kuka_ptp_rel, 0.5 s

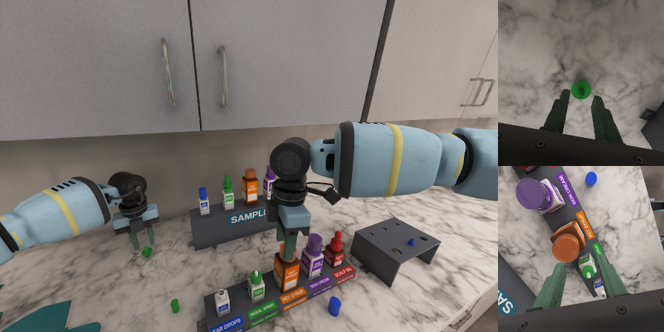R joints 144 22 -107 93 117 -84 149, 493 -81 173, -1 0 -100, -99 -12 1, 44. L joints 114 41 -87 67 -91 91 -123, 619 340 54, 1 0 -100, 52 -86 0, 31. Torso joints 423. Base. Camera 198 0 473, 94 0 -34, 0 -100 0

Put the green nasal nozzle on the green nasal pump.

L: PTP_REL {A1 -1.76, A2 -0.12, A3 -0.34, A4 -0.27, A5 -0.65, A6 -1.90, A7 -0.15}
L: GRIP(29.1)
